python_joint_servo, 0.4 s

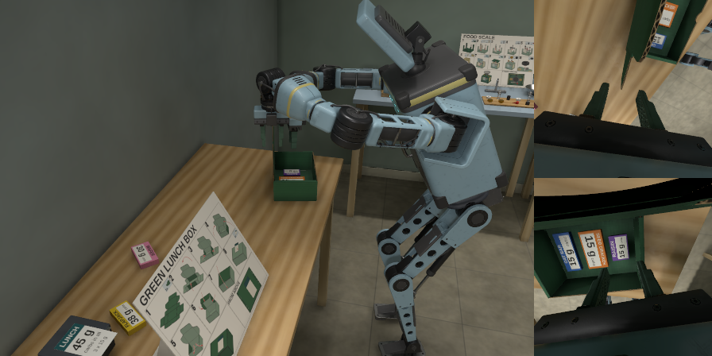R joints 112 20 -80 91 86 -98 63, 517 -62 144, 1 0 -100, 13 -99 0, 44. L joints 128 26 -86 72 98 -103 -42, 588 175 257, -1 0 -100, -100 -2 1, 44. Torso joints 414. Base. Camera 545 1534 904, 4 -87 -50, -100 -4 -2
right.servo_j([1.955, 0.351, -1.403, 1.592, 1.495, -1.713, 1.103])
right.gripper.move(0.044)
left.servo_j([2.242, 0.462, -1.504, 1.264, 1.716, -1.794, -0.730])
left.gripper.move(0.044)
torso.move(0.414)
base.move(0.000, 0.000, 0.000)

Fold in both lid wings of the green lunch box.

right.servo_j([2.093, 0.446, -1.393, 1.615, 1.642, -1.779, 0.539])
left.servo_j([2.241, 0.463, -1.505, 1.265, 1.716, -1.793, -0.730])
